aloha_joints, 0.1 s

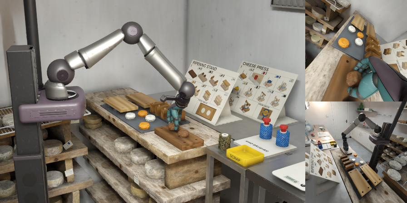R joints -9 64 -20 75 -120 -68 42, 572 82 60, 0 0 -100, -17 99 0, 48, tips 15 15 124, 21 78 125, 4 78 125, -12 72 122, -28 74 109. Torso joints 838. Base. Camera 156 -1744 768, 16 94 -30, 99 -17 0
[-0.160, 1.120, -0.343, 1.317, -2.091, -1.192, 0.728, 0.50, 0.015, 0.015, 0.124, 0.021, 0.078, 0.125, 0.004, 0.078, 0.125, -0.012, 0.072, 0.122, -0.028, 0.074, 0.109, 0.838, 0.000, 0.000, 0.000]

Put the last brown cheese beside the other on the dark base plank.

[-0.159, 1.137, -0.338, 1.314, -2.083, -1.181, 0.718, 0.35, 0.015, 0.022, 0.123, 0.021, 0.074, 0.125, 0.004, 0.075, 0.125, -0.012, 0.072, 0.122, -0.028, 0.074, 0.109, 0.838, 0.000, 0.000, 0.000]
